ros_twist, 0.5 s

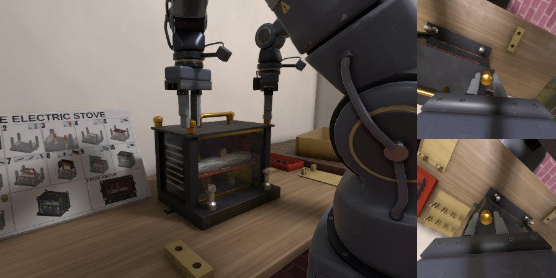R 461 -109 248, 0 0 -100, -64 77 0, 32. L 463 173 249, 0 0 -100, -27 96 0, 26. Base. Camera -1 492 311, 77 -62 -18, -63 -78 -1

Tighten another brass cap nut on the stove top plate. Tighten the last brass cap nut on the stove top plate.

right_twist: {linear: {x: 0.000, y: 0.002, z: 0.001}, angular: {x: 0.00, y: 0.00, z: 0.76}}
right_gripper: {position: 0.036}
left_twist: {linear: {x: -0.001, y: 0.000, z: 0.000}, angular: {x: 0.00, y: 0.00, z: 0.76}}
left_gripper: {position: 0.041}
cmd_vel: {linear: {x: 0.000, y: 0.000}, angular: {z: 0.000}}
